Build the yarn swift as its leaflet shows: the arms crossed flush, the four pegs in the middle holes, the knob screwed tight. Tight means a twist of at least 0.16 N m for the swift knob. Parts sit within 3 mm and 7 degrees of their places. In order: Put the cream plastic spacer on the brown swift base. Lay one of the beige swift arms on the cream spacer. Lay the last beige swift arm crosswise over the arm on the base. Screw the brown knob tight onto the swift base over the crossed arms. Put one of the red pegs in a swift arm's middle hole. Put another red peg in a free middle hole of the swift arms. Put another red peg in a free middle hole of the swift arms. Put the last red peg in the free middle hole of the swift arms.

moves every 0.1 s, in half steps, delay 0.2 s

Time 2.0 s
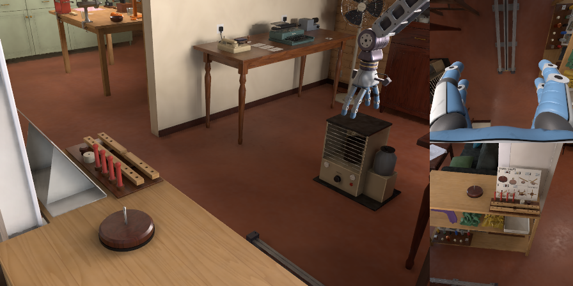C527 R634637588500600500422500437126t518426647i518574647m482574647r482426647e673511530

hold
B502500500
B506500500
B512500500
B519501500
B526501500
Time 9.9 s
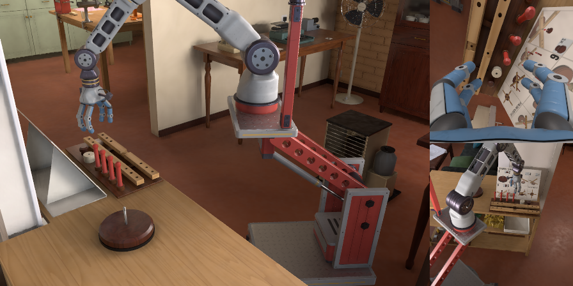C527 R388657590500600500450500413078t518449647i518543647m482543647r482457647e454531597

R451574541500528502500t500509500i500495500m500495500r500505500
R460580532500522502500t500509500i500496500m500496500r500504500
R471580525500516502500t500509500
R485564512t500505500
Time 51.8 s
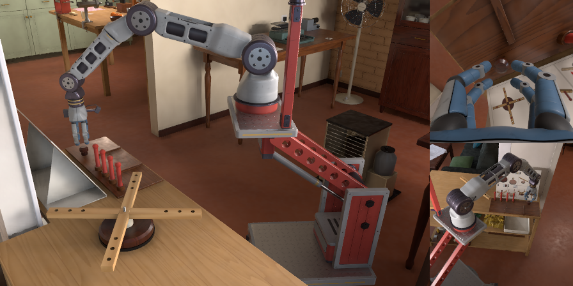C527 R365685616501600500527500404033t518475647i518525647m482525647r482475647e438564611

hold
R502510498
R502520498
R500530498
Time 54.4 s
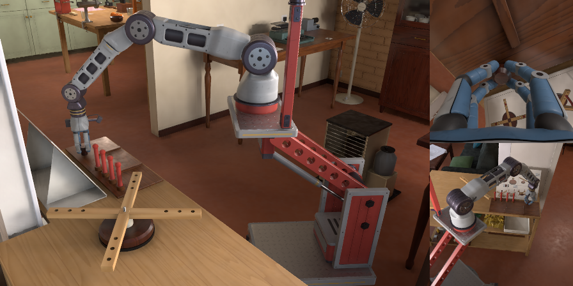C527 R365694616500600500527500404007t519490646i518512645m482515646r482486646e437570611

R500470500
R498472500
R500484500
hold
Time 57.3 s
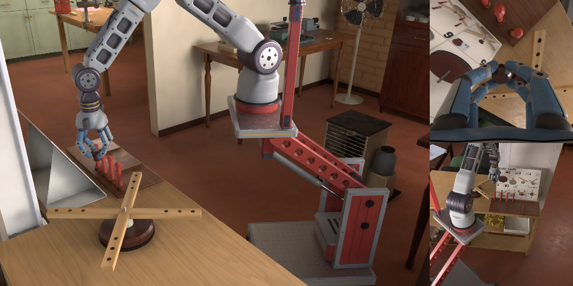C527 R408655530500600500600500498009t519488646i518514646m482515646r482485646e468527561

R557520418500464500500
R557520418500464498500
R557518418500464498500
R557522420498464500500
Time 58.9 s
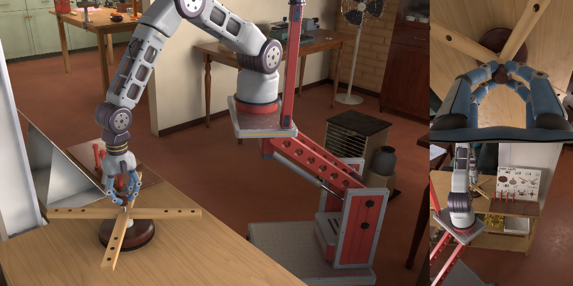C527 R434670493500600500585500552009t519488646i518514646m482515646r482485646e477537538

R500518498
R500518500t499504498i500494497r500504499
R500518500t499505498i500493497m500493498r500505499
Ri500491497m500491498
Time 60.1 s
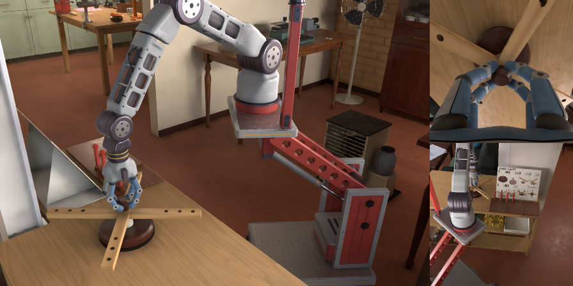C527 R434675493500600500585500552009t519488646i518513645m482515647r482485646e476540537

hold
R500504502500546500500
R500504502500594500500
R500504502500612500500
R500504502500612500500
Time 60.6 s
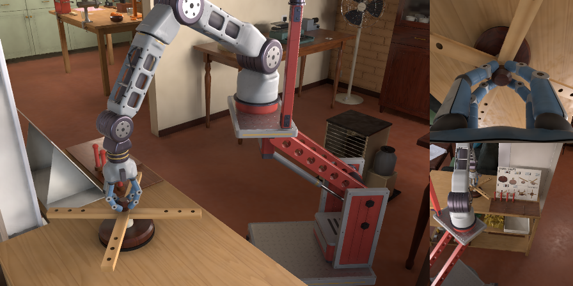C527 R434675493500600500598500521009t519489646i518513645m482516647r482485646e476540537

R498504502500612500500i500493498m500491497
R498504502500612500500
R498504502500614500500
R498504502500614500500
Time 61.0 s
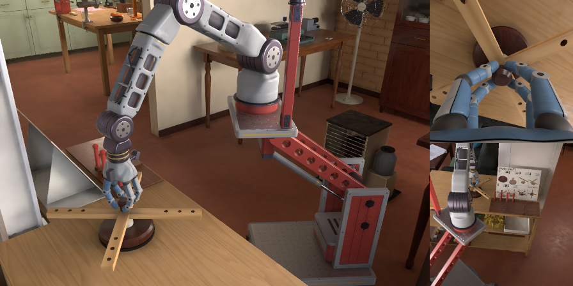C527 R434675493500600500582500442009t519489646i518514645m482516647r482486646e476540537

R498504502500614500500
R498504502500612500500
R498504502500612500500
R498504502500614500500
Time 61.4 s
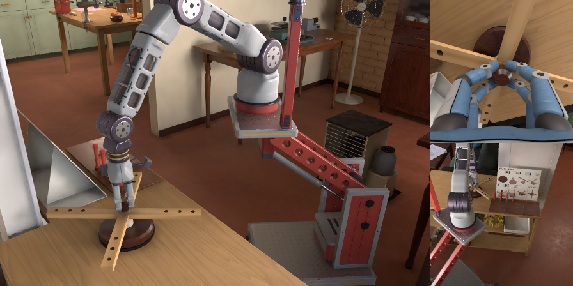C527 R434675493500600500512500401009t519489646i518514645m482516647r482486646e476540537

R498504502500614500500
R496504502500614502500
R496504502502612502500
R496504504502612500500
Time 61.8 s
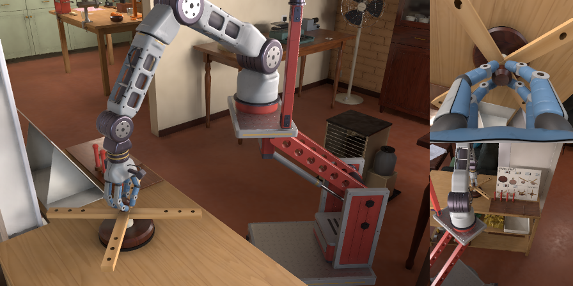C527 R434675492500600500434500425009t519489646i518514645m482516647r482486646e476540537

R498504504500614500500
R498504504500614500500
R498504504500614500500
R498504504500612500500
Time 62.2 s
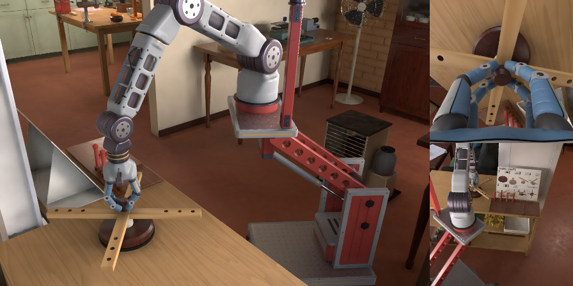C527 R434675492500600500400500498009t519488646i518513645m482515647r482485646e476541536

R500504504502612500500
R500504504502614500500
R500504504502614500500
R500504504500612500500
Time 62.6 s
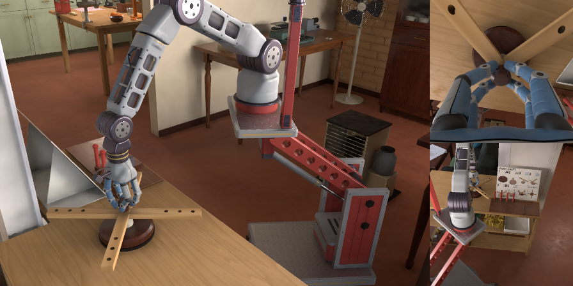C527 R434675492500600500431500573009t519488646i518513645m482514646r482485646e476541537

R500504504500612500500
R500504504500614500500
R500504502502614500500
R498504502502606500500
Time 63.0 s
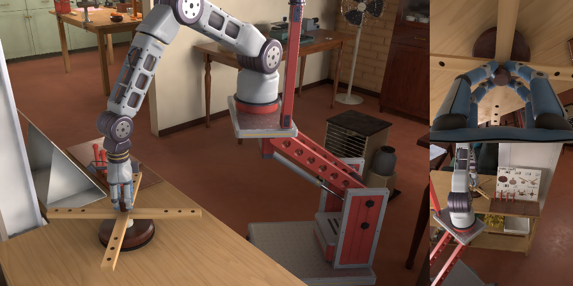C527 R434675493500600499508501600009t519488646i518513645m482514646r482484646e476540537

R498504502500566500500
R498504502500524500500
hold
Ri500495499r500509497
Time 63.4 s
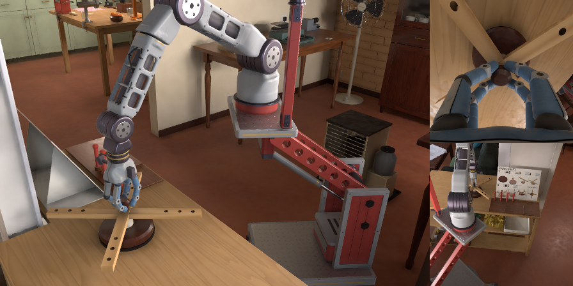C527 R434675493500600500555500584009t519488646i518513645m482515646r482485646e476541536

Rt499505498i500496499m500494497r500507498
Rt500502499i500498499m500498499r500502499
Rt500499500i500500499m500500501r500499500
Ri500501500m500501500
R500502502500498500500t500499500r500499500
R500498502500488500500t500499500i500501500m500500499r500499500
R500492502500472500500t500496500i500503500m500502500r500498500
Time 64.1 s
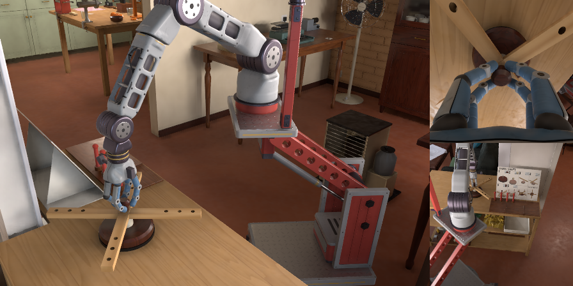C527 R434676493500600500555500584011t519487646i518514645m482517647r482483646e476541536

R500492502500438500500t499491500i500508500m500506499r500494499
R500496500500406500500t499490500i500507501m500506500r500494499
R500500500500394498500t499493500m500504500r500494499
R500500500500390498500t500498500r500499500
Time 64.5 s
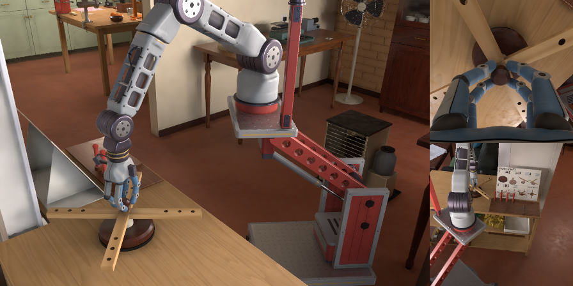C527 R434674493500600500523500597022t519481646i518519645m482520646r482478646e476540537

R500500500500390500500t500501501r500502501
R500500500500390500500
R500500500500390500500
R500500500500390500500r500501500
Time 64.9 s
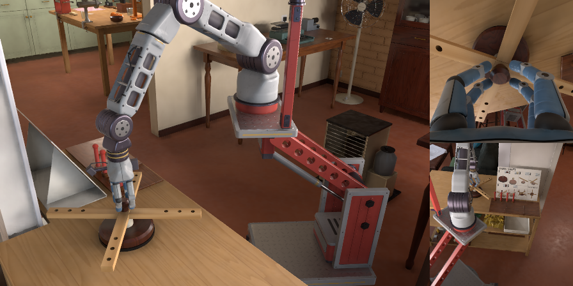C527 R434674493500600500445500584029t519477646i518522646m482523647r482476646e476540537

R500500500500390500500
R500500500500390500500
R500500500500390500500
R500500500500390498500
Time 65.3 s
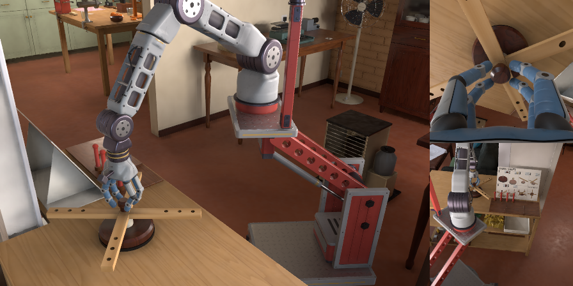C527 R434674493500600500401500516028t519477647i518522646m482523647r482477647e476540537

R500500500500390498500
R500500500500390500500
R500500500500390500500
R500500500500388500500
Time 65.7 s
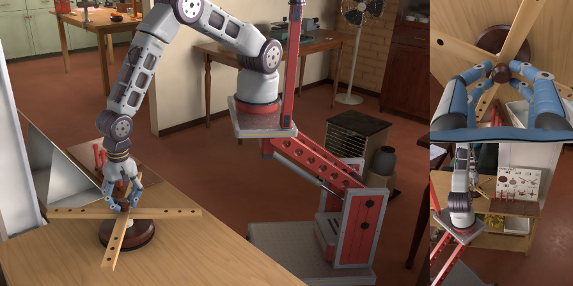C527 R434674493500600500421500439028t519478647i518522646m482523647r482477647e476540537

R500500500500388500500
R500500500500390500500
R500500500500390498500
R500500500500390498500
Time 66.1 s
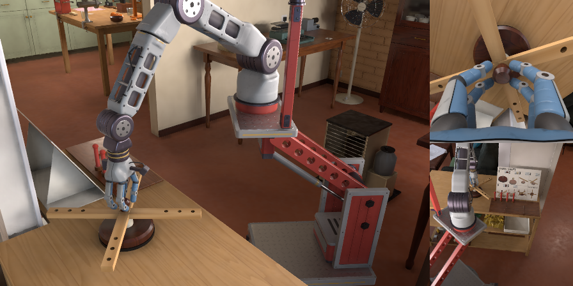C527 R434674493500600500492500400028t519478647i518522646m482523647r482477647e476540537

R500500500500390500500
R500500500500390500500
R500500500500390500500
R500500500500390500500
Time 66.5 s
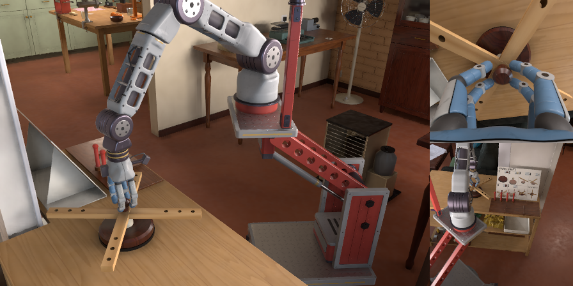C527 R434674493500600500568500427028t519478647i518522646m482523647r482477647e476540537

R500500500500390500500
R500500500500390500500
R500500500500390500500
R500500500500398500500
